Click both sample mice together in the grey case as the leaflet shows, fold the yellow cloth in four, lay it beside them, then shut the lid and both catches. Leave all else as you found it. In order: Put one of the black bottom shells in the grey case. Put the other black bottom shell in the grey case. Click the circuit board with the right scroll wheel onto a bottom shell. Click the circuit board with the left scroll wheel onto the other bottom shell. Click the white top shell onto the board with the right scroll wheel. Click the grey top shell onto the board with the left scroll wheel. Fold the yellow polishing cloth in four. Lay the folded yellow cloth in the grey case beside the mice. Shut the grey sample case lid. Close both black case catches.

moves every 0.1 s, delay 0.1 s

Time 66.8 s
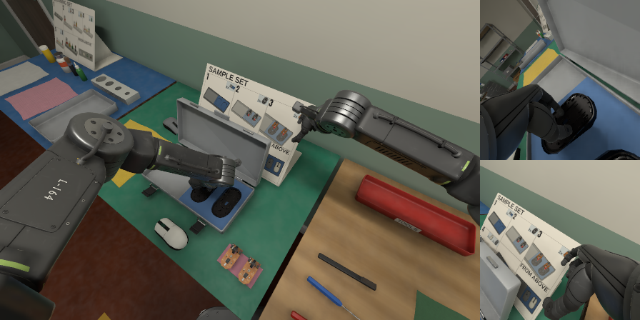C552 R540610363464593512532500595042t513502600i513577600m505537562r492534555l482533550e608578290 L471665351499600500584501445011t512478605i513446605m506464556r492466550l482466545e441572311 E500552

L503506497r500500502l500500502
L499506493t502493499i501505500l500500501
L496506492t502489498i502510498m500499498r500500499l500499499
L494506492i502511498m500500497r500500498
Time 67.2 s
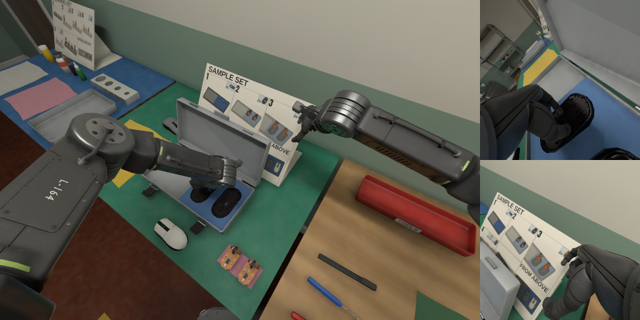C552 R540610363464593512532500595042t513502600i513577600m505537562r492534555l482533550e608578289 L471665349499600501583501445010t512476604i513444605m506464559r492466552l482466547e442572310 E500552

L493506493t501490497
L495503495t500491498i500510498m500500498r500500498l500499498
L496500496t499492498i500508498m500500498r500500498
L497499497t498493498i500507498
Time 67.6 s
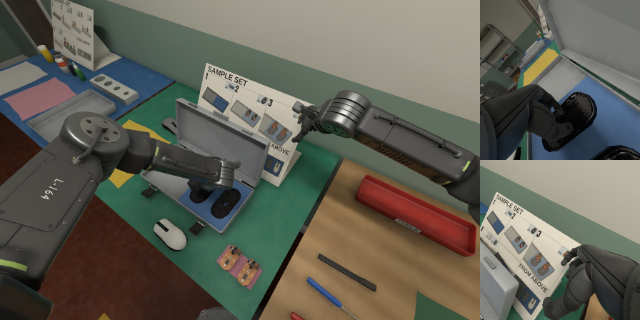C552 R540610362464593512532500595042t513502600i513577600m505537562r492534555l482533550e608578289 L470665348499600501583501445010t516476604i513445605m506463555r492466550l482465545e439571309 E500552

Lt497495499i500504499m500499499r499499499
Lt497496499i500503499m500500501l501501500
Lt497497499i500502499m499500502r500500501l501501501
Lt498498500i500501500m499500503r500500502l501501502
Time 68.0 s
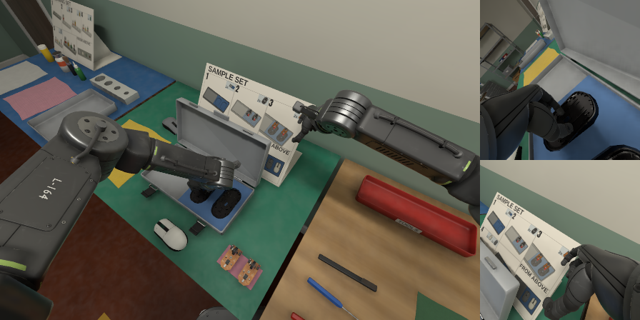C552 R540610362464593512532500595042t513502600i513577600m505537562r492534555l482533550e608578288 L470665347500600500583500445010t515477605i513445605m506463555r491465548l482465544e439571309 E500552

L499499499t499500500m500500502
L500494500t500506501i500495501m500500502r500500502
L501488501t499514501i499486501m500499503r500500503l500500501e500491502
L501483501t500519500i500481500m500499503r500499503l500500501e499487503
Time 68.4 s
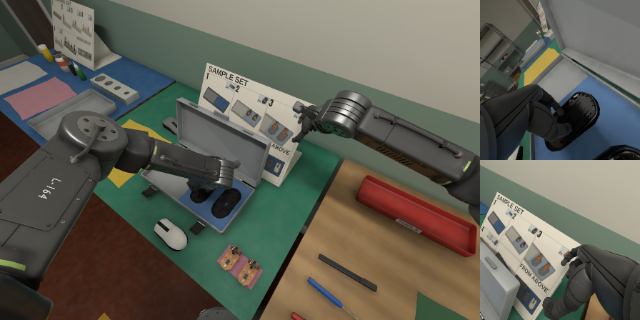C552 R540610362464593512532500595042t513502600i513577600m505537562r492534555l482533550e609578288 L470664347500600500583500445011t513477604i513444605m505463557r492465551l482466546e439571309 E500552

L500480500t500516500i500484500m500499503r500500503l500500501e498485503
L499482499m500501504l500500501
L499486499m500501503l500500501
L499491499r500501501l500500501
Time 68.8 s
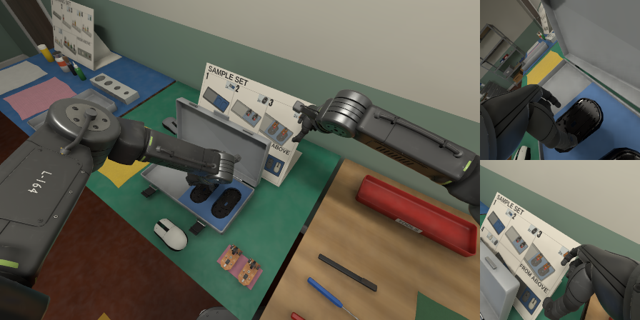C552 R540610362464593512532500595042t513502600i513577600m505537562r492534555l482533550e609578289 L470657348500600500583500445038t513495605i513426605m505463562r492465554l482466547e438566310 E500552

L499493500l500500501
Ll500500501
L500497499r500500501
hold
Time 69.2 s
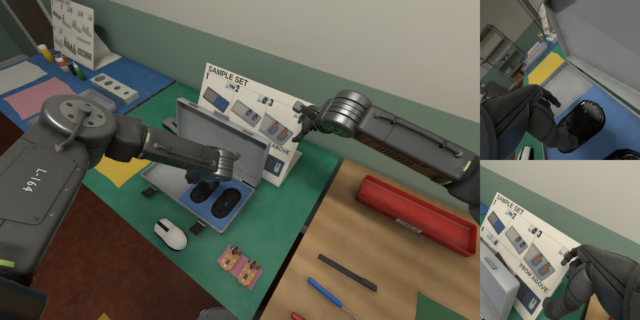C552 R540610362464593512532500595042t513502600i513577600m505537562r492534555l482533550e609578288 L470655348500600500583500445038t513496605i513426605m505463563r492466555l482466549e437564310 E500552

L500498498
Ll500501501
L499499499
hold
Ll501500501
hold
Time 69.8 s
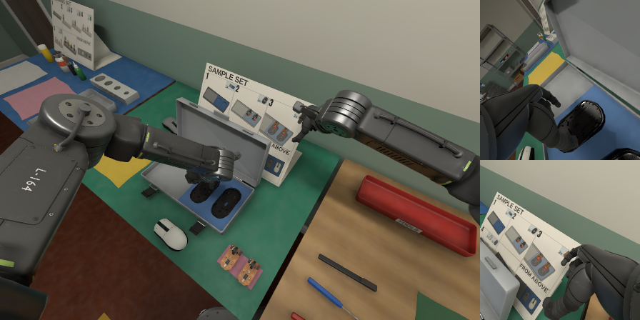C552 R540610362464593512532500595042t513502600i513577600m505537562r492534555l482533550e609578288 L470655348500600500583500445038t513496605i513426605m505463563r492466556l482467550e437564310 E500552

L500500500t500504500i500496500
L504503506504500497500t500507500i500493500
L509507513508500494500t500506500i500494500
L513510518511500492500
L514512519511500492500
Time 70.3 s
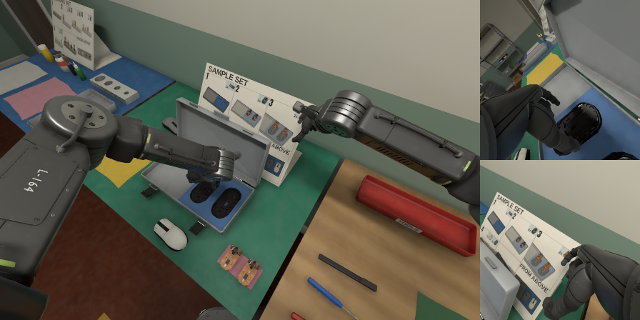C552 R540610362464593512532500595042t513502600i513577600m505537562r492534555l482533550e609578289 L472656350502600504583500445047t513501605i513420605m505463563r492466556l482467550e438565310 E500552

L510515513508500494500e502522495
L504517506505500497500
L500516500
L499513499
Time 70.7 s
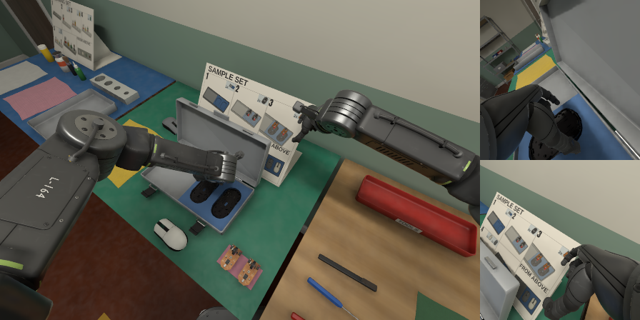C552 R540610362464593512532500595042t513502600i513577600m505537562r492534555l482533550e608578288 L476661356509599513583500445048t513502605i513419605m505463563r492466556l482467550e439571309 E500552

L500508498
L501504498
L502501497
L503501496
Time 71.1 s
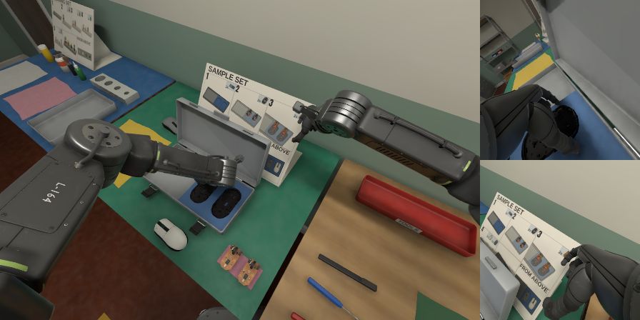C552 R540610362464593512532500595042t513502600i513577600m505537562r492534555l482533550e609578289 L476665356509599514584500445048t513502605i513419605m505463563r492466556l482467550e440574308 E500552

L503501496
L503501496
Lt499501499
L502501497
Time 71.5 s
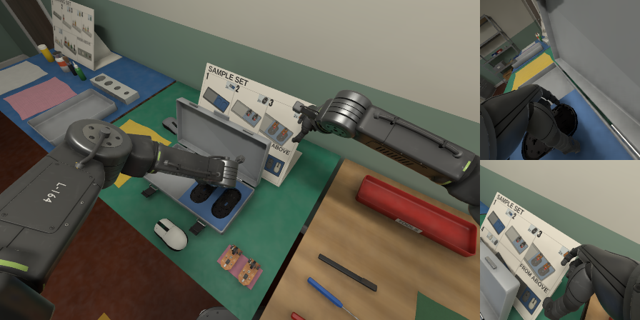C552 R540610362464593512532500595042t513502600i513577600m505537562r492534555l482533550e609578289 L477665355510598514584500445048t513501605i513419605m505463563r492466556l482467550e440574308 E500552

Lt499502499
L501500498
L499496498
L496491498t499502500
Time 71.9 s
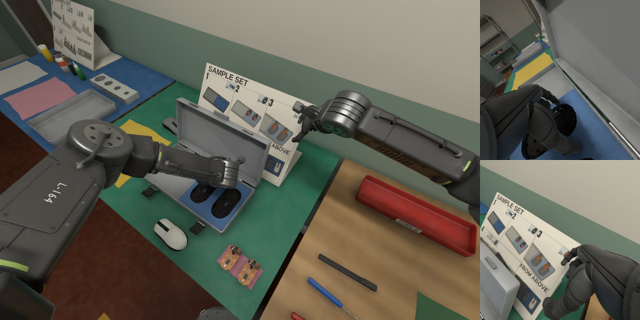C552 R540610362464593512532500595042t513502600i513577600m505537562r492534555l482533550e609578289 L477665355510598514584500445048t513502604i513419605m505463563r492466556l482467550e441575308 E500552

L493481496t500501500e491483503
L491474493t500499501e488476504
L493479493e491480503
L496488495e497491502
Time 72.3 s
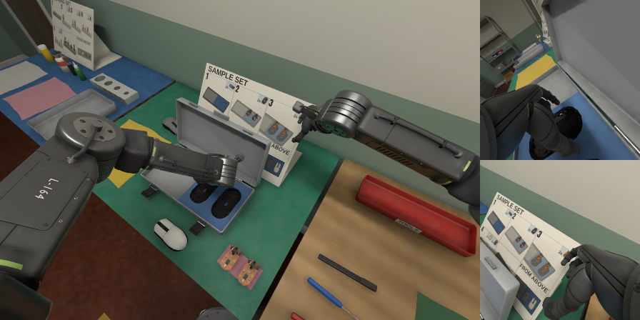C552 R540610362464593512532500595042t513502600i513577600m505537562r492534555l482533550e609578288 L476660354509598515583500445050t512503604i513419605m505463563r492466556l482467550e438570309 E500552

L498496498e500497501
hold
hold
L500496499500504500500t501499500i500502500
